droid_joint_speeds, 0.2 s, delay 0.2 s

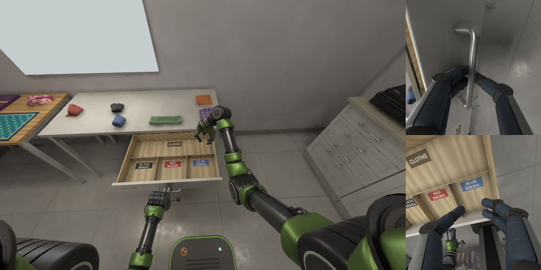R joints -11 32 85 39 -96 124, 642 -38 941, 1 5 -100, -20 -98 -5, 30, tips 0 -24 146, 12 23 146, -12 23 147. L joints -7 -20 106 -1 -80 7, 434 193 704, 71 1 -70, -70 0 -71, 0, tips 0 0 143, 12 -3 145, -12 -3 144. Torso joints 597. Base. Head -3 49. Camera 113 -3 1600, 66 -3 -75, -5 -100 0

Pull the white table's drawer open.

[0.00, 0.00, 0.01, 0.00, 0.00, 0.00, 0.76, 0.000, 0.000, 0.000, 0.000, 0.000, 0.000, 0.000, 0.000, 0.000, -0.01, -0.03, 0.02, 0.00, 0.00, 0.01, 1.00, 0.000, 0.000, 0.000, 0.000, 0.000, 0.000, 0.000, 0.000, 0.000, 0.000, 0.000, 0.000, 0.00, 0.00, 0.00]
